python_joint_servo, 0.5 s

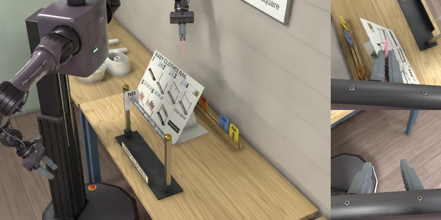R joints -15 87 -111 112 73 1 -126, 71 -372 177, 62 17 -77, 26 -97 0, 46. L joints 54 108 -52 114 -65 40 -140, 378 381 457, 21 -55 -81, -94 -34 -2, 3. Torso joints 861. Base. Camera 926 -1574 1430, -25 79 -56, 95 31 0
right.servo_j([-0.260, 1.510, -1.945, 1.960, 1.279, 0.026, -2.198])
right.gripper.move(0.046)
left.servo_j([0.943, 1.880, -0.909, 1.986, -1.139, 0.707, -2.450])
left.gripper.move(0.003)
torso.move(0.861)
base.move(0.000, 0.000, 0.000)

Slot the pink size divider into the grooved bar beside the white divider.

right.servo_j([-0.259, 1.509, -1.945, 1.959, 1.278, 0.025, -2.197])
left.servo_j([0.954, 1.658, -0.837, 2.086, -1.366, 0.646, -2.616])
left.gripper.move(0.005)
